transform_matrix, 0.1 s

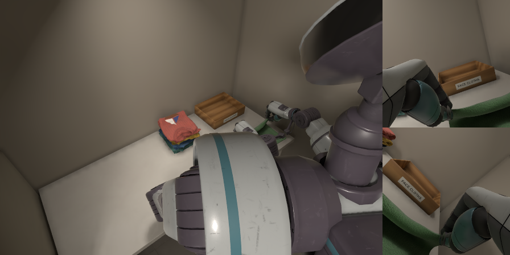R 785 -226 867, 50 0 -87, 74 51 43, 0, tips 21 49 154, 25 66 155, 9 56 79. L 664 -43 864, 52 -1 -86, -73 -52 -43, 0, tips 20 -46 154, 26 -63 155, 9 -56 79. Base. Camera -158 256 1701, 73 -4 -68, -7 -100 -2
right matrix: -0.445 0.744 0.499 0.785 0.859 0.511 0.004 -0.226 -0.252 0.430 -0.867 0.867; gripper: 0.000; thumb: 0.021 0.049 0.154; index: 0.025 0.066 0.155; middle: 0.009 0.056 0.079
left matrix: 0.441 -0.735 0.515 0.664 -0.853 -0.522 -0.014 -0.043 0.280 -0.433 -0.857 0.864; gripper: 0.000; thumb: 0.020 -0.046 0.154; index: 0.026 -0.063 0.155; middle: 0.009 -0.056 0.079
base: 0.000 0.000 0.000

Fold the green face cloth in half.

right matrix: -0.428 0.702 0.569 0.765 0.870 0.490 0.049 -0.240 -0.244 0.516 -0.821 0.857; thumb: 0.025 0.076 0.142; index: 0.031 0.037 0.143; middle: 0.009 0.055 0.078
left matrix: 0.419 -0.696 0.583 0.644 -0.870 -0.492 0.038 -0.057 0.261 -0.523 -0.811 0.855; thumb: 0.024 -0.076 0.142; index: 0.030 -0.037 0.143
